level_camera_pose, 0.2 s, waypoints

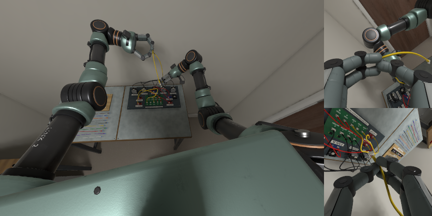R 6 527 505, -69 72 -2, -50 -50 -71, 0, tips 0 -5 146, 12 5 147, -12 3 146. L -39 305 499, 96 27 -10, -25 62 -75, 0, tips 0 6 130, 12 -3 130, -12 -3 131. Base. Camera 812, 0 86 51, 100 0 0
R501632376431572498450450429000t500500500i500500500m500500500 L490576375596527490475562425000t500500500i500500500m500500500 B500500500

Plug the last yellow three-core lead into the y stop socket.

R502632376431572498450449430000t500507497i500493497m500497498 L490576375596528490475562425000t500486489i500512492m500511492
